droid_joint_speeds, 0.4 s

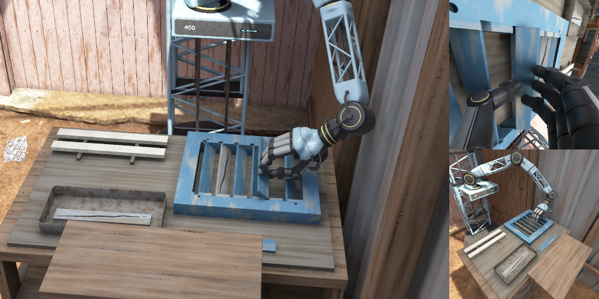R joints -43 64 -22 73 -20 73 133, 750 220 824, -3 -74 -68, -3 -68 74, 16, tips 0 -16 175, 30 23 180, 0 23 180, -30 5 172. Torso joints 474. Camera 2098 98 1866, -81 -1 -59, -4 100 4

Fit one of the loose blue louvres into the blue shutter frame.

[-0.01, 0.03, 0.01, -0.04, 0.01, 0.01, 0.01, 0.99, 0.000, 0.000, 0.000, 0.000, 0.000, 0.000, 0.000, 0.000, 0.000, 0.000, 0.000, 0.000, 0.000]
